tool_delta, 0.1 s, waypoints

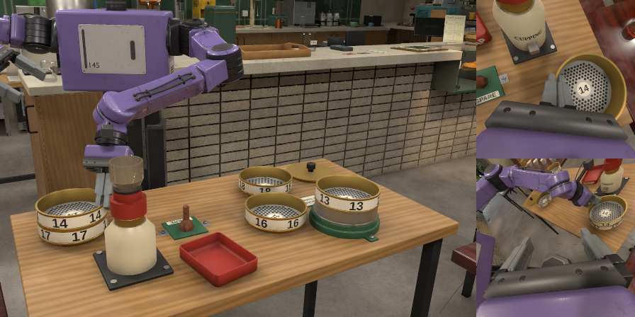R -488 209 1072, 85 52 -1, -22 33 -92, 94. L -275 421 881, -1 80 -60, -100 0 2, 6. Base. Camera 491, 1 34 94, 100 -2 0

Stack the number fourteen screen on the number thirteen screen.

R500500500 L516500479500500500494 B500500500
